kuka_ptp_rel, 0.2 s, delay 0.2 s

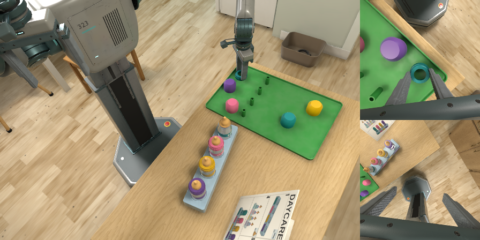R joints 134 49 -84 128 -42 100 -65, 338 -216 545, 0 0 -100, -50 -87 0, 128. L joints 77 84 -116 125 64 -60 -67, 350 472 30, 0 0 -100, -90 44 0, 50. Torso joints 856. Base. Camera 946 -227 998, -51 26 -82, 63 76 -14

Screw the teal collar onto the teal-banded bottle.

L: PTP_REL {A1 1.44, A2 0.00, A3 2.28, A4 1.93, A5 2.02, A6 -3.28, A7 8.87}
L: GRIP(40.0)
